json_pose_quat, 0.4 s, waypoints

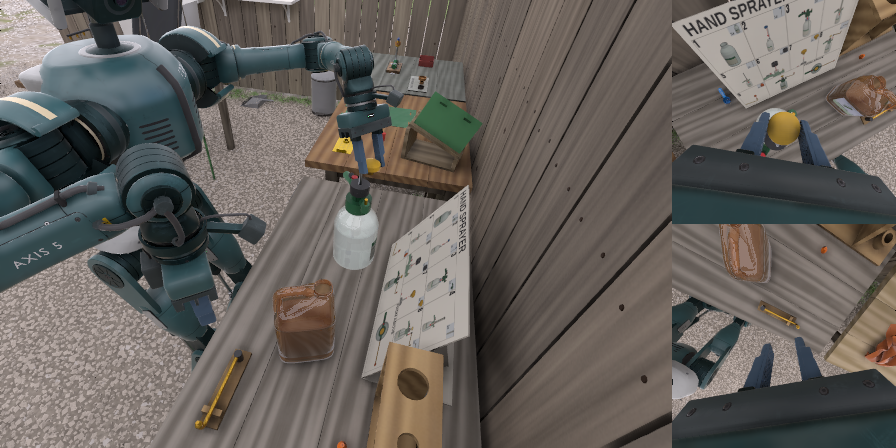R 361 -333 338, -1 0 -100, 64 -77 -1, 31. L 523 97 333, 31 -27 -91, -63 -77 1, 40. Base. Camera 594 -553 746, -16 72 -68, 97 25 3
{"right": {"position": [0.361, -0.333, 0.338], "rotation": [0.003, -0.940, -0.341, 0.004], "gripper": 0.031}, "left": {"position": [0.523, 0.097, 0.333], "rotation": [0.076, 0.922, -0.327, 0.193], "gripper": 0.040}, "base": [0.000, 0.000, 0.000]}

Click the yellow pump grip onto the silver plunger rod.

{"left": {"position": [0.505, 0.113, 0.330], "rotation": [0.076, 0.920, -0.331, 0.193], "gripper": 0.001}}
